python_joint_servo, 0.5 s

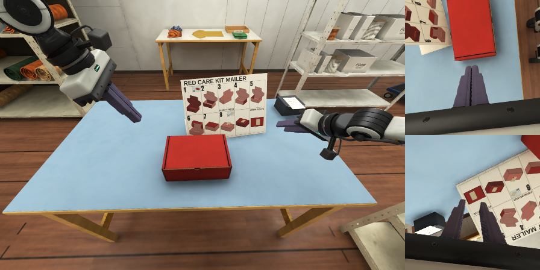R joints 103 72 -121 109 -123 29 79, 587 -327 168, 71 21 -67, 17 87 45, 30. L joints 124 52 -113 103 115 -71 -43, 489 195 297, 18 -30 -94, -98 -5 -17, 1. Torso joints 397. Base. Head 0 46. Camera 151 0 568, 70 0 -72, 0 -100 0
right.servo_j([1.805, 1.257, -2.110, 1.896, -2.145, 0.505, 1.379])
right.gripper.move(0.030)
left.servo_j([2.161, 0.916, -1.964, 1.794, 2.012, -1.239, -0.747])
left.gripper.move(0.001)
torso.move(0.397)
base.move(0.000, 0.000, 0.000)
head.move(-0.002, 0.798)

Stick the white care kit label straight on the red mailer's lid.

right.servo_j([1.649, 1.283, -2.140, 1.548, -1.918, -0.083, 1.646])
left.gripper.move(0.005)
